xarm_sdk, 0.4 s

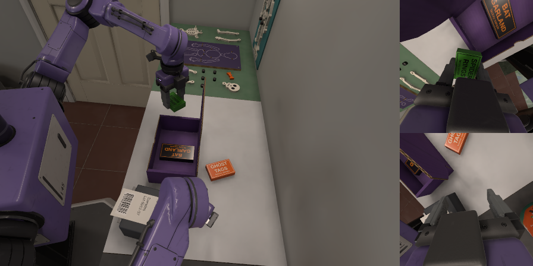R 458 -168 122, 21 32 -92, 68 -73 -9, 94. L 472 202 127, 1 -4 -100, -88 -47 1, 49. Base. Camera 380 -375 669, 21 60 -77, 97 -24 8
right.set_servo_cartesian([458.4, -167.7, 121.7, -174.2, -21.7, 40.8])
right.set_gripper_position(850)
left.set_servo_cartesian([471.8, 201.5, 126.7, 179.4, -2.2, -62.1])
left.set_gripper_position(443)
base.move(0.0, 0.0, 0.0)

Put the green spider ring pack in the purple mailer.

right.set_servo_cartesian([559.9, -164.4, 102.4, -171.9, -17.5, 65.4])
left.set_servo_cartesian([461.0, 107.4, 113.8, 179.4, -0.7, -31.2])
left.set_gripper_position(418)
